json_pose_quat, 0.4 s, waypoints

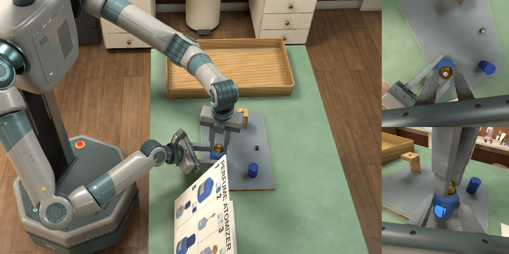R 705 -9 46, 67 58 -47, 66 -75 0, 55. L 702 -11 104, 0 0 -100, 99 13 0, 34. Base. Camera 946 -913 1342, -23 59 -77, 93 37 1
{"right": {"position": [0.705, -0.009, 0.046], "rotation": [0.181, -0.803, -0.300, -0.482], "gripper": 0.055}, "left": {"position": [0.702, -0.011, 0.104], "rotation": [0.002, -0.658, -0.753, 0.001], "gripper": 0.034}, "base": [0.000, 0.000, 0.000]}

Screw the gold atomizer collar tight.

{"right": {"position": [0.705, -0.010, 0.045], "rotation": [0.181, -0.804, -0.299, -0.481], "gripper": 0.045}, "left": {"rotation": [0.000, -0.585, -0.811, -0.002], "gripper": 0.019}}
